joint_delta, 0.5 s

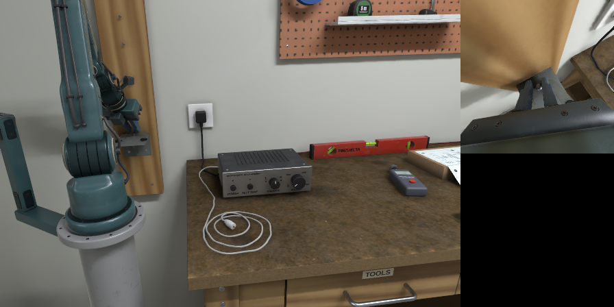R joints -45 7 141 17 -5 22, 331 222 1006, 61 21 -77, 33 -94 0, 19. Camera -396 -538 1271, 82 46 -34, 48 -88 -3

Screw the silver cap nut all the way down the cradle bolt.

R722498501182497080500
